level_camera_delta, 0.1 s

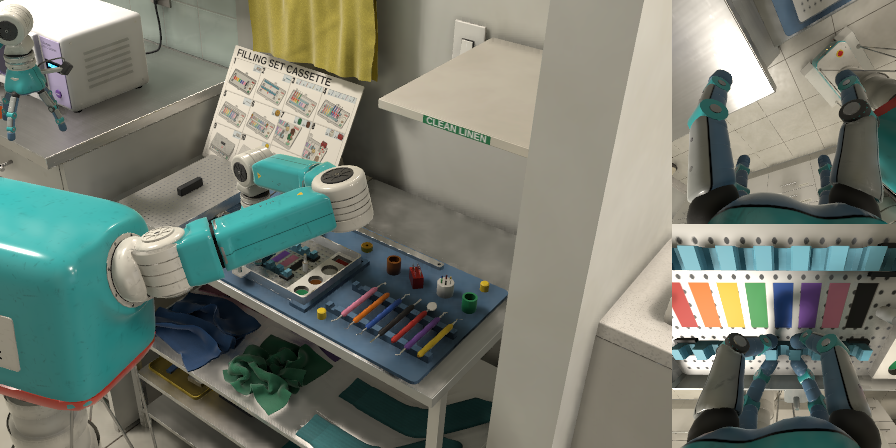R -167 1010 1428, -2 100 -1, 10 -1 -99, 25, tips 0 -19 122, 18 0 122, 0 20 122, -20 0 122. L -650 779 1601, 0 100 0, 94 0 -35, 126, tips 0 73 123, 73 0 123, 0 -73 123, -73 0 123. Base. Camera 1789, 0 55 84, 100 0 0

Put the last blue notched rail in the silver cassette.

R500500500500500500512t500493501i507500501m500506500r494500500 B500500500
